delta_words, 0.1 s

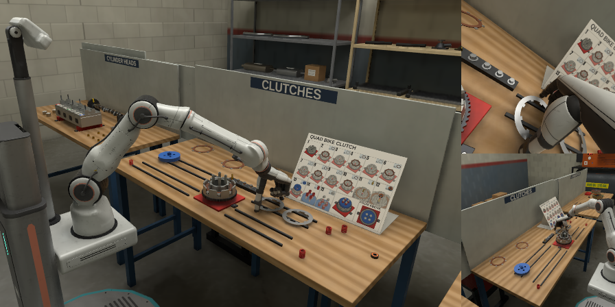R 177 736 1349, 0 100 1, 74 0 67, 91, tips 21 -10 176, 21 143 178, 9 62 105, -14 57 93, -30 56 84. Base. Camera 755, 1 36 93, 100 -2 0

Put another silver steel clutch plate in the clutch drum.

R down 3 tipaway 0 close 3t500504500i500497500m500500500r500500500l500500500
